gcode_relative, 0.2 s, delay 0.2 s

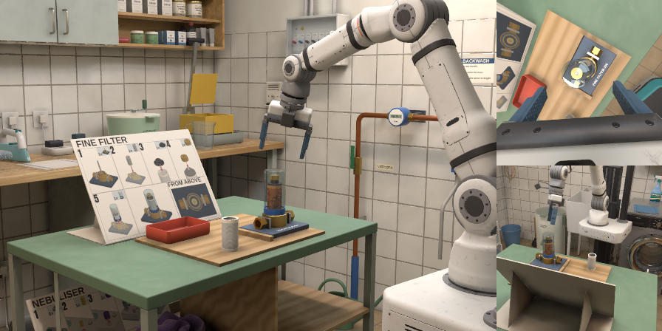R 671 -1 239, 30 -1 -95, -71 -67 -22, 100. Camera -574 1091 441, 78 -61 -15, -62 -79 0

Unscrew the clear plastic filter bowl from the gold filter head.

G91 G1 X9.2 Y0.3 Z-9.2 A1.8 B5.5 C-19.1 S78.0
